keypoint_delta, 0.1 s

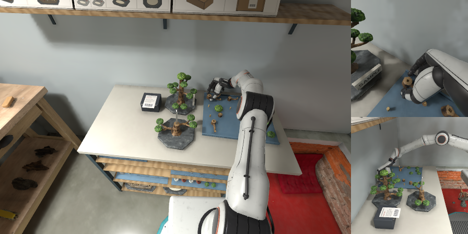R 247 753 850, -39 92 -4, -11 -1 99, 28, tips 21 32 177, 21 101 178, 9 62 105, -14 57 94, -31 55 85. Base. Camera 786, 0 76 65, 100 0 0

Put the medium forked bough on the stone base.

R500500500499500505501500495t500505500i500495500m500500500r500500499l500500500 B500500500
